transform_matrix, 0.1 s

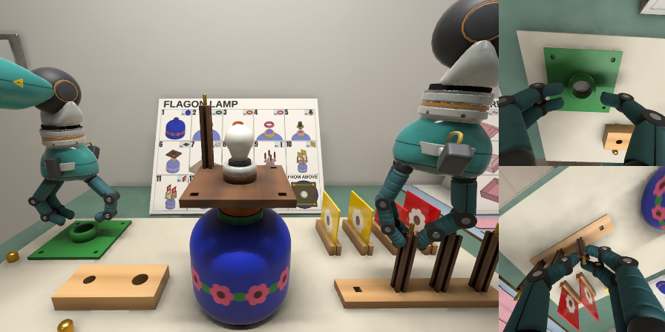R 468 -209 107, 0 8 -100, 44 89 7, 3, tips 0 -11 145, 12 13 147, -12 5 146. L 599 313 49, 0 0 -100, 0 -100 0, 48, tips 0 34 130, 12 -32 131, -12 -32 131. Base. Head 0 17. Camera 199 0 282, 96 0 -30, 0 -100 0
right matrix: -0.896 0.445 0.004 0.468 0.444 0.893 0.077 -0.209 0.031 0.071 -0.997 0.107; gripper: 0.003; thumb: 0.000 -0.011 0.145; index: 0.012 0.013 0.147; middle: -0.012 0.005 0.146
left matrix: 1.000 0.004 -0.005 0.599 0.004 -1.000 0.002 0.313 -0.005 -0.002 -1.000 0.049; gripper: 0.048; thumb: 0.000 0.034 0.130; index: 0.012 -0.032 0.131; middle: -0.012 -0.032 0.131
base: 0.000 0.000 0.000
head: 0.000 0.300

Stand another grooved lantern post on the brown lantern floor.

right gripper: 0.000; thumb: 0.000 -0.001 0.141; index: 0.012 0.002 0.143; middle: -0.012 0.000 0.143
left matrix: 1.000 0.004 -0.004 0.599 0.004 -1.000 0.002 0.313 -0.004 -0.002 -1.000 0.049; gripper: 0.049
